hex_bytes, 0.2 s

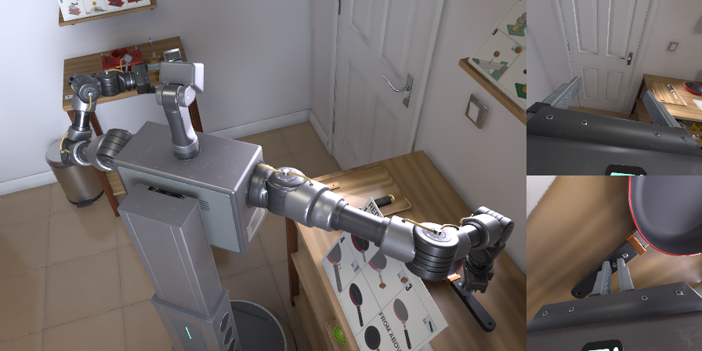R 506 1237 705, 0 100 0, 18 0 98, 13. L -410 921 1427, 92 15 35, 34 12 -93, 110. Base. Camera 2162, -5 71 70, 100 7 0

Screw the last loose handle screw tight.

7FF7F87F68047FB30BE26800800800800800800000800800800
